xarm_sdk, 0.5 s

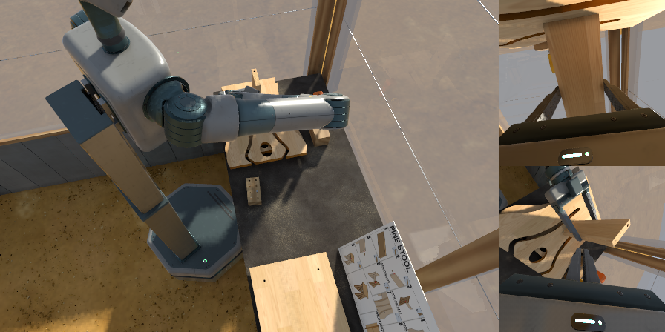R 462 -40 1002, 56 29 -77, 75 20 62, 6. L 547 54 894, 87 -49 1, 49 87 0, 100. Base. Camera -110 -730 2099, 29 39 -88, 75 -66 -5
right.set_servo_cartesian([461.9, -39.6, 1002.1, 141.1, -6.1, 109.9])
right.set_gripper_position(41)
left.set_servo_cartesian([546.5, 54.3, 893.5, 14.2, 89.4, -15.4])
left.set_gripper_position(663)
base.move(0.0, 0.0, 0.0)

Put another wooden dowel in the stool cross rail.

right.set_servo_cartesian([513.4, 26.4, 1090.6, 158.9, 3.5, 130.9])
right.set_gripper_position(3)
left.set_servo_cartesian([545.8, 54.3, 893.9, -9.8, 89.0, -39.4])
left.set_gripper_position(596)
